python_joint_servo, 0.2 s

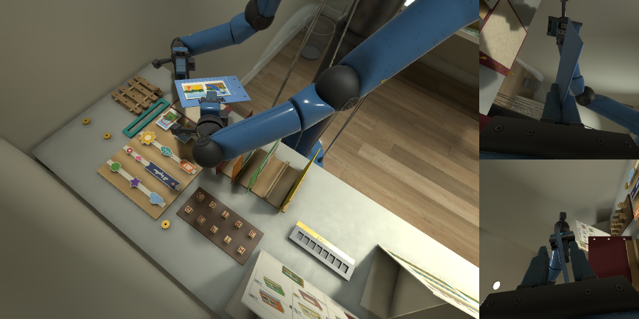R joints 49 4 62 -79 107 -24, 431 -301 199, 58 76 29, 22 19 -96, 36. L joints -24 37 41 69 -106 161, 433 -161 230, -68 -68 -28, -21 -18 96, 6. Torso joints 796. Base. Camera 759 201 788, -38 -26 -89, -69 72 8
right.servo_j([0.856, 0.072, 1.074, -1.378, 1.870, -0.423])
right.gripper.move(0.036)
left.servo_j([-0.419, 0.649, 0.714, 1.209, -1.854, 2.807])
left.gripper.move(0.006)
torso.move(0.796)
base.move(0.000, 0.000, 0.000)

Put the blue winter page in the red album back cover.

right.servo_j([0.794, 0.053, 1.115, -1.341, 1.813, -0.409])
right.gripper.move(0.000)
left.servo_j([-0.419, 0.651, 0.712, 1.210, -1.853, 2.806])
left.gripper.move(0.000)
